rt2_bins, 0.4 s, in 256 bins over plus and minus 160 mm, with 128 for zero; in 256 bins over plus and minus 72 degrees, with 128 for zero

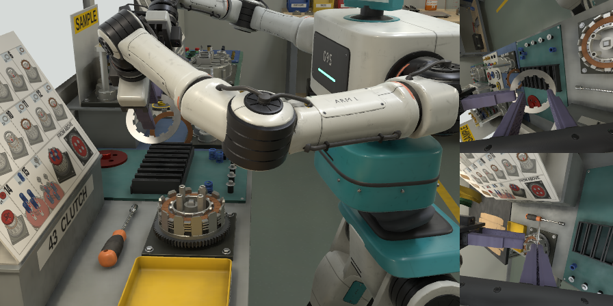R 468 -155 239, 13 65 -75, -15 -73 -66, 1. L 484 -82 223, -14 -69 -71, 14 69 -71, 47. Base. Camera 484 970 549, -14 -92 -37, -99 15 0

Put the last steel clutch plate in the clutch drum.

0 129 133 126 133 127 128 255 128 128 128 128 128 128 162 128 128 128
